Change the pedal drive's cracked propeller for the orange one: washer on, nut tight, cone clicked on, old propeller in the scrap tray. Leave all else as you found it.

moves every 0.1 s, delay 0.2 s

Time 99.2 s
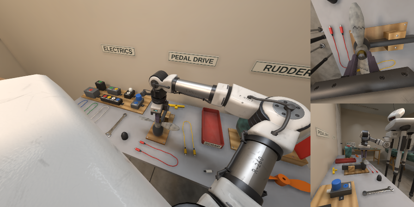C541 R503615352500600500536500593026e576555298

R500500500501553500500e502506501
R500500500501553500500
R500500500500553500500e498494499
R500500500500554500500e500502501
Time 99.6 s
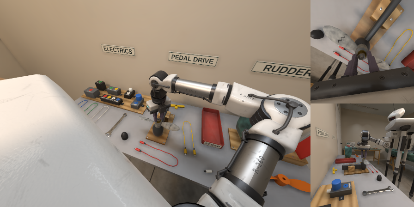C541 R503615352500600500592500539026e576553298

R500500500500554500500e500503501
R500500500500553500500e499498500
R500500500500553499500e500502501
R500500500500553499500
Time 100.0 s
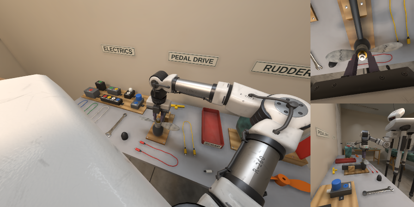C541 R503615352499600500592500460026e576552298

R500500500500553500500e500501500
R500499500501553500500e501505501
R500500500501548499486
R500501500500531499500
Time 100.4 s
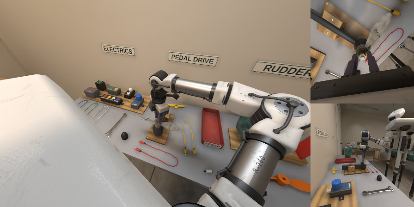C541 R503615352499600500536500407026e576552298

R500500500500512500500
R500500500
hold
R500500501500500500500
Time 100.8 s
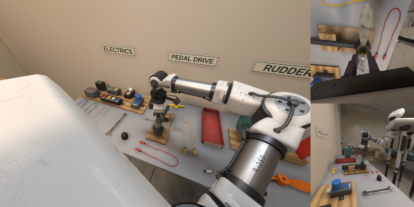C541 R503615352500600500498500400021e575551298

hold
R500500501500500500495
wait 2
R500500501500478500500
R500500501500455501500
R500500501500447501500e504518504
